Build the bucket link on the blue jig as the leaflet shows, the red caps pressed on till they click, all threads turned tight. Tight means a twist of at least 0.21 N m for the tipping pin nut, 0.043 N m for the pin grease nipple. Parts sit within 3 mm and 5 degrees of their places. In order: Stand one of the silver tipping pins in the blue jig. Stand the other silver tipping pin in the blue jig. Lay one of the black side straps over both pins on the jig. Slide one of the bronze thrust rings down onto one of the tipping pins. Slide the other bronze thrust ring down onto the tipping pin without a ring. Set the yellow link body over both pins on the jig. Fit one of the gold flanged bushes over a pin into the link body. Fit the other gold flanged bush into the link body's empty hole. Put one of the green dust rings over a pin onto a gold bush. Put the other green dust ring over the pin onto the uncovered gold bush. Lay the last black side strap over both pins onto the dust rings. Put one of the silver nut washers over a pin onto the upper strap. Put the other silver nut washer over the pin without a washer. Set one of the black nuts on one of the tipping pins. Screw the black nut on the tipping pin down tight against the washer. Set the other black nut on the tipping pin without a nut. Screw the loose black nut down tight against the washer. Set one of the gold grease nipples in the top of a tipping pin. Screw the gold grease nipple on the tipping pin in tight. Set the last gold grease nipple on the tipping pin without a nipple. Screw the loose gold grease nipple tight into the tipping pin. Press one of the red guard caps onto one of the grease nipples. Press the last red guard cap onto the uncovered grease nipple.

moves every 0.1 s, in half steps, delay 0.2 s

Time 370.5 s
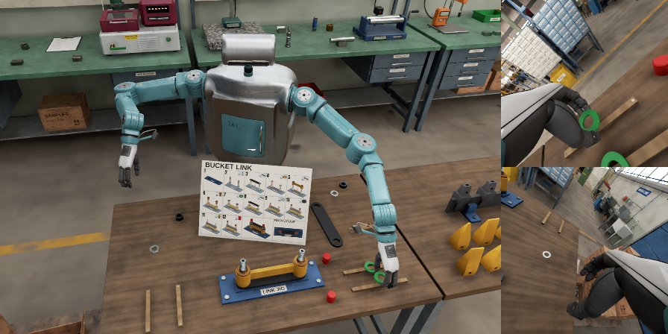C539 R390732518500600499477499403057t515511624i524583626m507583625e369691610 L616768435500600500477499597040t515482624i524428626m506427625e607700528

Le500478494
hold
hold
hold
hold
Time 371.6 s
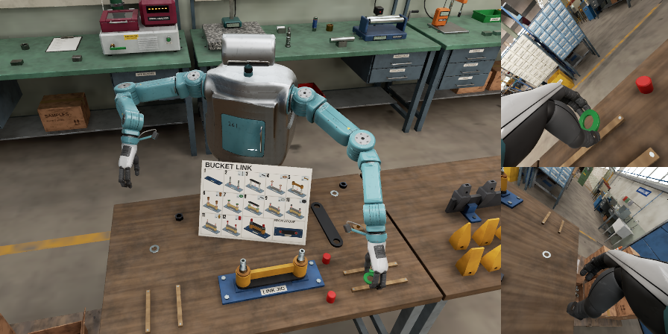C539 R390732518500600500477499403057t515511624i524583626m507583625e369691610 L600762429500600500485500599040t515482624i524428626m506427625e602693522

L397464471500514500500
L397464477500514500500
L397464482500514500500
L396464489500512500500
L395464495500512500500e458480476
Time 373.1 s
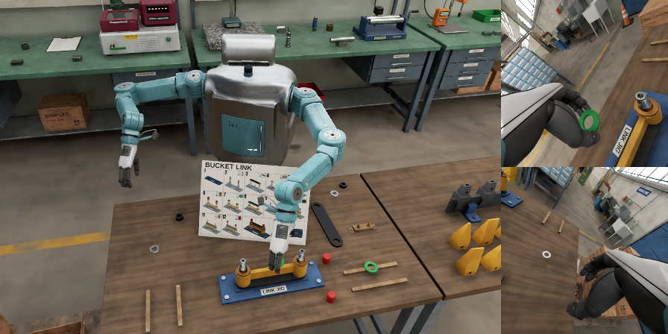C539 R390732518500600500477499403057t515511624i524583626m507583625e369691610 L519734428501600500520500598040t515482624i524428626m506427625e569682507

L443514513500508500500
L469528508
L489528503
L500516500
hold
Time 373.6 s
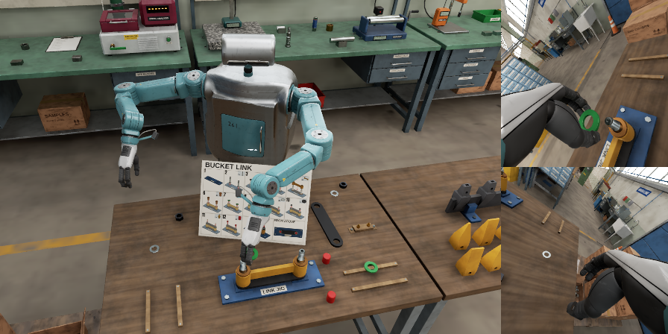C539 R390732518500600499477499403057t515511624i524583626m507583625e369691610 L503735432500600501527499596040t515482624i524428626m506427625e561683507

hold
hold
hold
L489512503
L479522507
L474534508499500499500
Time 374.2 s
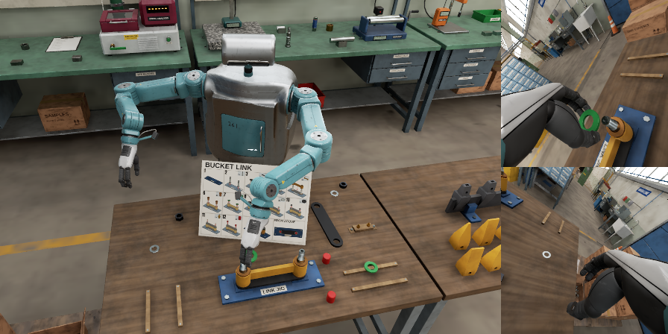C539 R390732518500600499477499403057t515511624i524583626m507583625e369691610 L503737432500600500527500596040t515482624i524428626m506427625e561684507

L476538507
L487542504
L496542501
L500538500
L500530500
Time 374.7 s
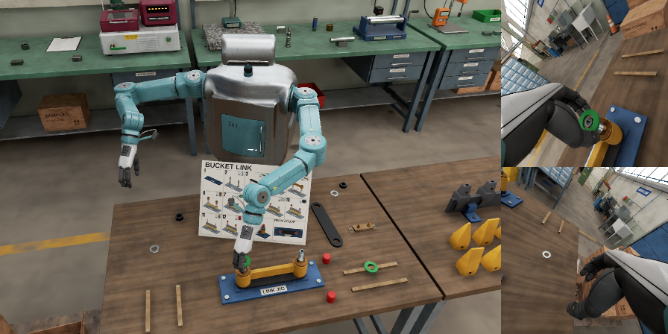C539 R390732518500600499477499403057t515511624i524583626m507583625e369691610 L498747433501600500527500596040t515482624i524428626m506427625e557689507

L500516500
L500506500
hold
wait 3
Le503510503
L500500500501500499500
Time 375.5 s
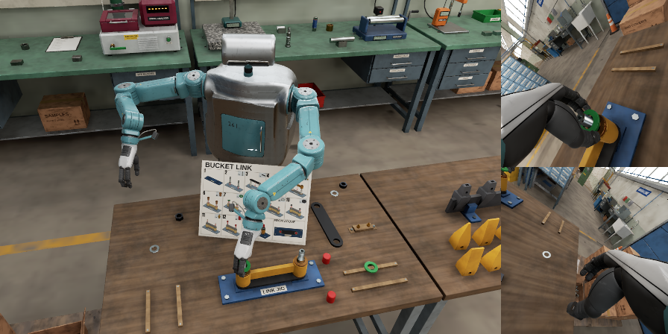C539 R390732518500600499477499403057t515511624i524583626m507583625e369691610 L498751433501600500527500596040t515482624i524428626m506427625e556691507

L500502497509500497500
L499502493517500495500
L497502491518500496500
L497502494516500496500
L500508497513500496500
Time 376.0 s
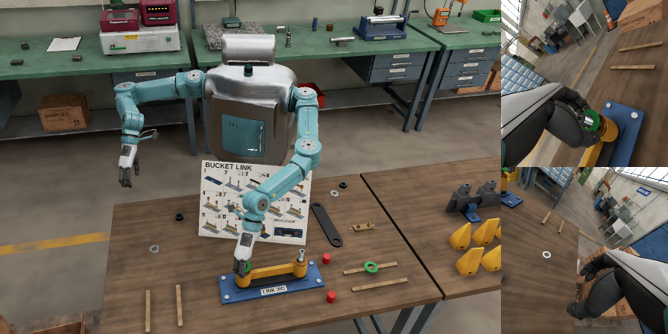C539 R390732518500600499477499403057t515511624i524583626m507583625e369691610 L498751432503600508527492596040t515482624i524428626m506427625e548692508

L499510499510500496500
L500508500506500497500
L499504501504500499500
L501500501500500500500e504502499
L500500506497500500500e551506487
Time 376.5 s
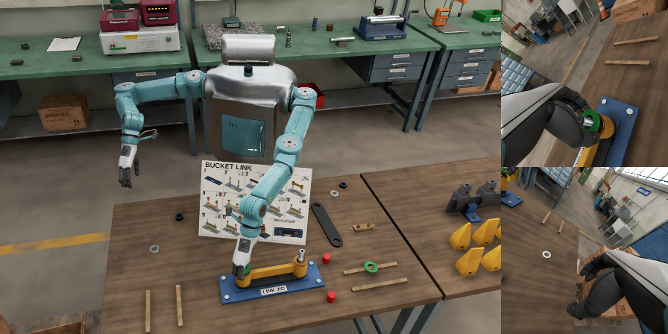C539 R390732518500600499477499403057t515511624i524583626m507583625e369691610 L498753432506598517527482595040t515482625i524428625m506427625e534692511

L504502504490498501500
L504504504487498504500
L503504506484500504500
L501506504484500504500
L501508501484500504500
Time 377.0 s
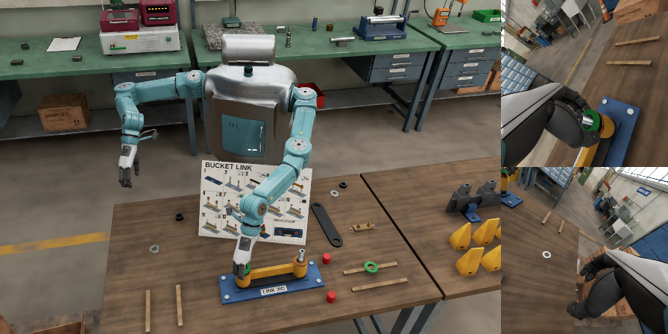C539 R390732518500600499477499403057t515511624i524583626m507583625e369691610 L498753433504599510526489596040t515482625i524428625m506427625e549693508

L501508501487500504500
hold
L500502500499500501500
hold
hold
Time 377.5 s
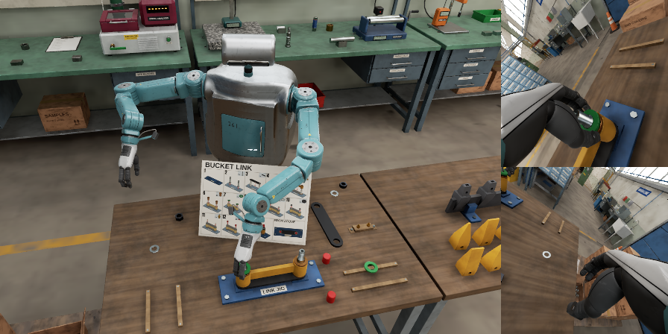C539 R390732518500600499477499403057t515511624i524583626m507583625e369691610 L498755433501600500526500596040t515482625i524428625m506427626e556695508

hold
L500504500
L500510500
hold
hold
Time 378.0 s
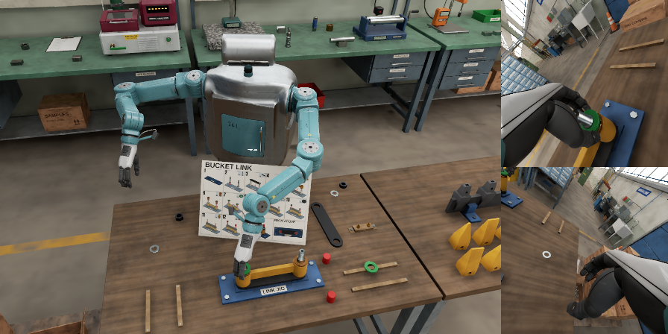C539 R390732518500600499477499403057t515511624i524583626m507583625e369691610 L498755433501600500526500597040t515482625i524428625m506427626e555695508

hold
Lt501491499i499504500m500504499
Lt501500500i500501500m500501500
Lt500501500i500499500m500499500
Lt500502500i500499500m500498500
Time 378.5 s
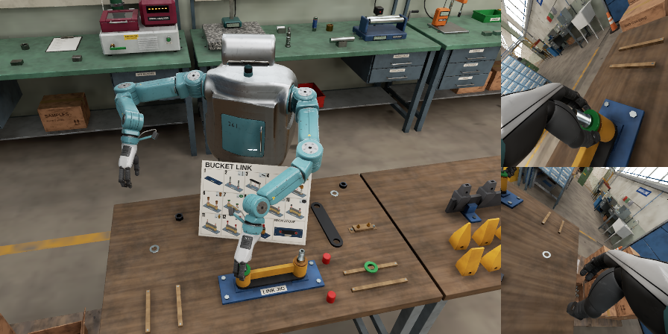C539 R390732518500600499477499403057t515511624i524583626m507583625e369691610 L498756433501600500526500596041t516483625i524427626m506426626e555695508

Li500498500m500497500
Lt500502500i500497500m500497500
Lt500507500i500490500m500492500
Lt500506500
Lt500504500
hold
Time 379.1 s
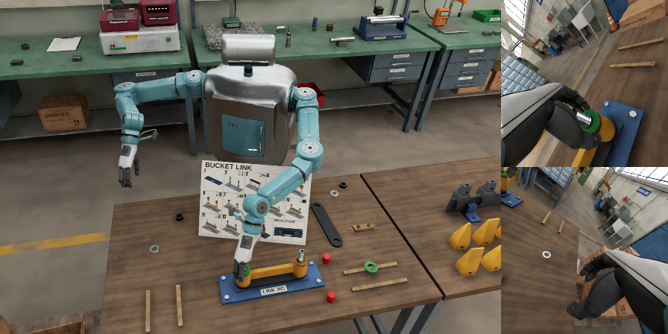C539 R390732518500600499477499403057t515511624i524583626m507583625e369691610 L498756433501600500526500596056t515490625i524418626m506418626e555695508

L499494499
L499482499
L500460500
L501438501
L500420500
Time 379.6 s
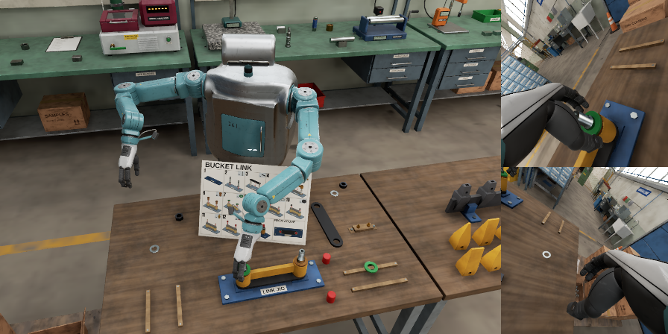C539 R390732518500600499477499403057t515511624i524583626m507583625e369691610 L498752433501600500526500597059t515491625i524416626m506417626e556694508

L500408500t500499500e510450496
L521416502500502500500t500501500i500499500m500498500e531452498
L559442510
L592474515
L607494517501502501500
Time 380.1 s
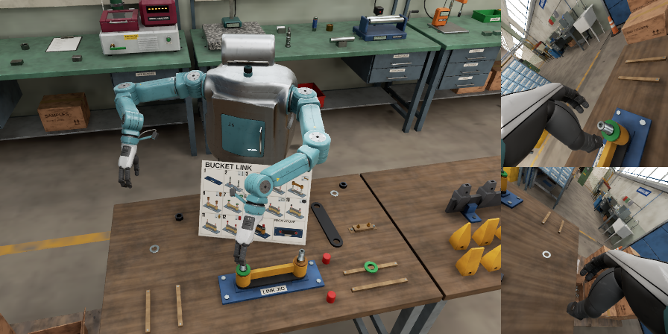C539 R390732518500600499477499403057t515511624i524583626m507583625e369691610 L503732434501600499527500596061t515491625i524415626m506415626e564683507

L613506517
L614508518501502501500
L614508518500502500500e591498537
L613512519501504499500
L611516518
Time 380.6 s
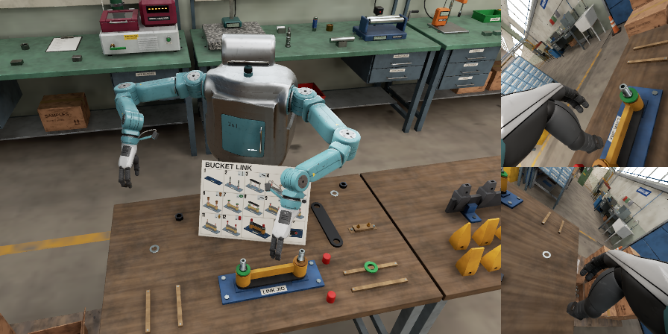C539 R390732518500600499477499403057t515511624i524583626m507583625e369691610 L533733438500600499529501596061t515491625i524415626m506415626e591684514

L610522517501502501500
L610526517
L610530517500502500500
L607534517
L607542517501502499500
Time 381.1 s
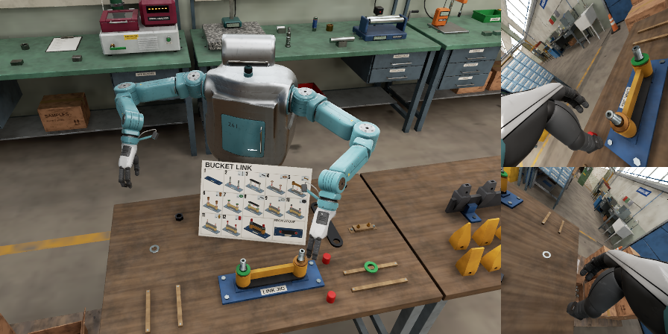C539 R390732518500600499477499403057t515511624i524583626m507583625e369691610 L562738442500600499531501595061t515491625i524415626m506415626e609686526

L604546516
L601550516501502501500
L600554515
L600554515500502500500e516502523
L600554515
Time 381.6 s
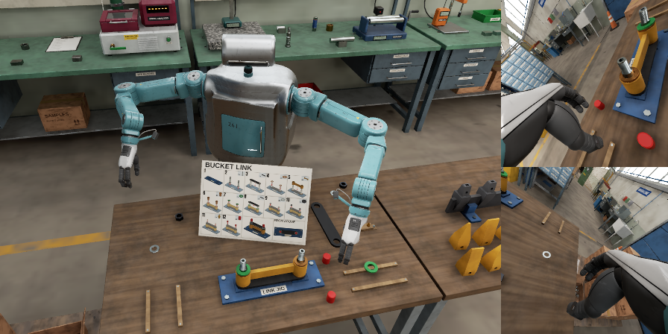C539 R390732518500600499477499403057t515511624i524583626m507583625e369691610 L589751446500600500532500595061t515491625i524415626m506415626e618688536

L599552516500502500500
L592552515500502500500
L578542512
L558532508499502499500
L539522507
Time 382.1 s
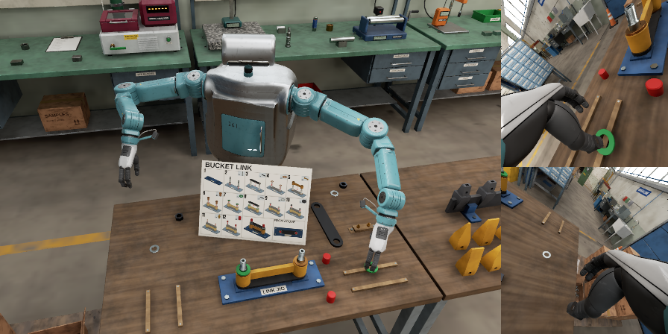C539 R390732518500600499477499403057t515511624i524583626m507583625e369691610 L613764450499600500534500594061t515491625i524415626m506415626e619692539

L523514503
hold
hold
L500500500
hold
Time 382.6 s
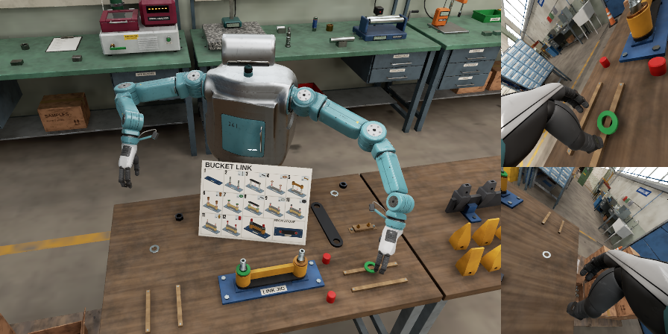C539 R390732518500600499477499403057t515511624i524583626m507583625e369691610 L619767451500600499534500594061t515491625i524415626m506415626e618694538

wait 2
L490512504
L480524508
L477538508503502500500
L481544507
L489540503
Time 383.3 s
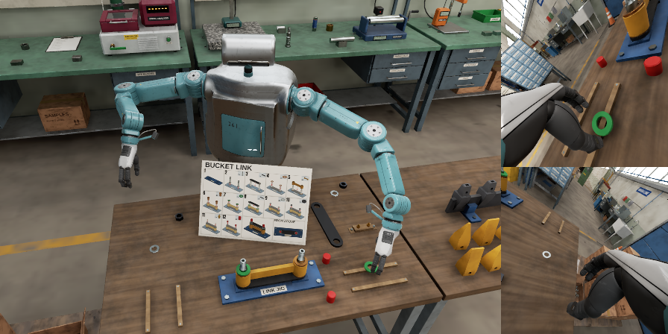C539 R390732518500600499477499403057t515511624i524583626m507583625e369691610 L616771452500600500535500594061t515491625i524415626m506415626e618695538

L496526501
L500512500
hold
hold
Lt500498500i500502500m500503500
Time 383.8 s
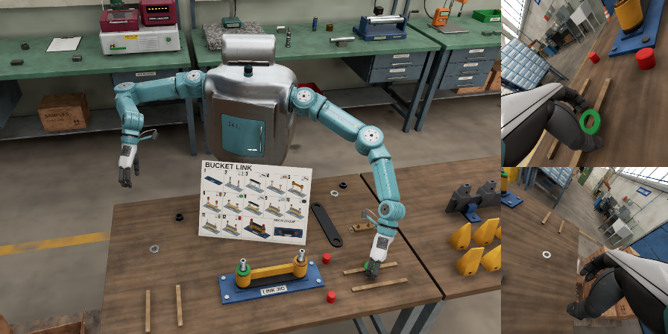C539 R390732518500600499477499403057t515511624i524583626m507583625e369691610 L614778452500600501535499594061t515491625i524415626m506415626e617698537

Lt500496500i500504500m500505500
Lm500505500
Lt500496500i500505500m500506500
Lt500496500i500505500m500506500
Li500505500m500506500
Lt500496500i500506500m500506500
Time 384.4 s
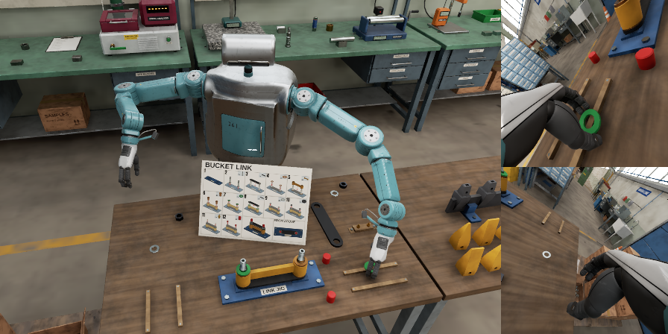C539 R390732518500600499477499403057t515511624i524583626m507583625e369691610 L614778452500600501535499594050t516487625i524421626m506423626e617698537

Lt499496500i500506500m500506500
Lt499496500i500506500m500506500
Lt500499499i499502499m500502499
Lt501493499i499503499m500503498
Lt501486498i499505499m500505498
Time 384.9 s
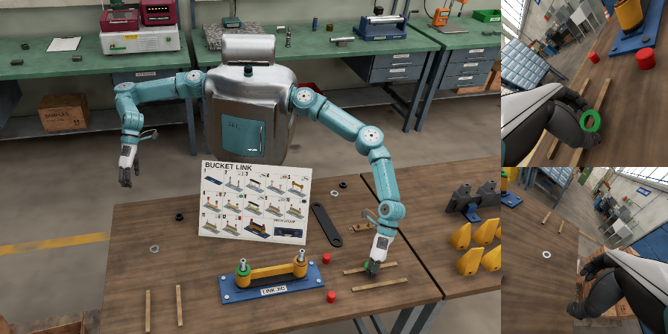C539 R390732518500600499477499403057t515511624i524583626m507583625e369691610 L614778452500600501535499594042t515485625i524428626m506428626e617698537

Lt501482497i499507499m500507498
hold
Lt501483497i499509498m500509497
Li499510498
hold
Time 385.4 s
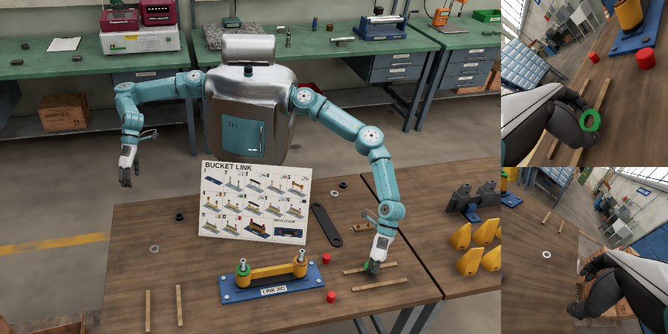C539 R390732518500600499477499403057t515511624i524583626m507583625e369691610 L614778452500600501535499594040t515483624i524427626m506428625e617698537

hold
L500486500
L496468498
L482444495500504500500
L461430491500508500500
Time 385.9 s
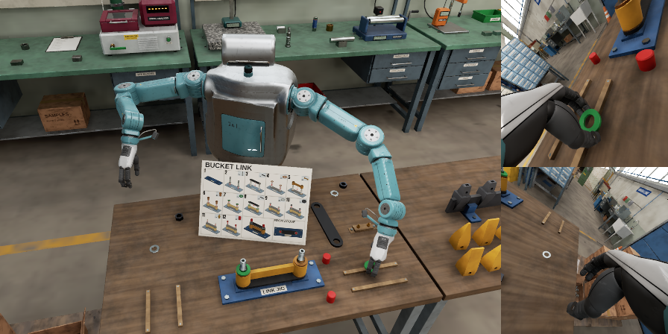C539 R390732518500600499477499403057t515511624i524583626m507583625e369691610 L614775452500600501535499594040t515483624i524428625m506429625e618696538

L441422487500514500500
L427420484500518500500
L421420481500520500500e493474487
L418424481501520501500
L413430481501520501500
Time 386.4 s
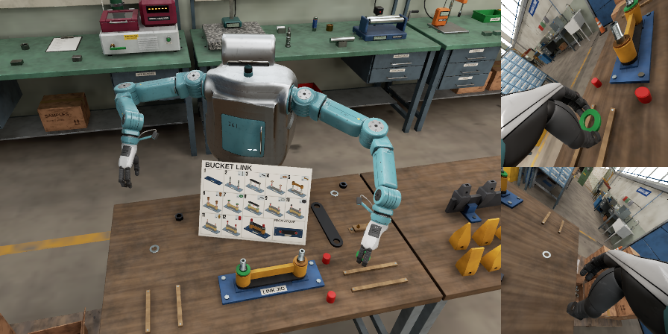C539 R390732518500600499477499403057t515511624i524583626m507583625e369691610 L599755449501600500547499588040t515483624i524428625m506429625e619689538

L406440480500522500500
L401448478500524500500
L397458477501524501500
L396470478501524501500
L399480478500524500500
